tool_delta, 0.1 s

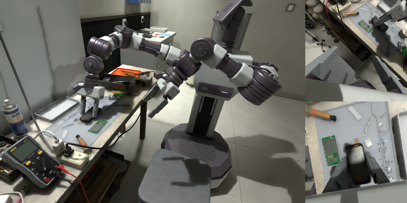R -263 466 599, -11 92 -38, -96 0 27, 50. L 7 372 558, -63 77 -14, -22 0 98, 104. Camera 484, 4 53 85, 100 -7 0

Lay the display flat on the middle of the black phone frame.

R499500501500499500510 L500500500
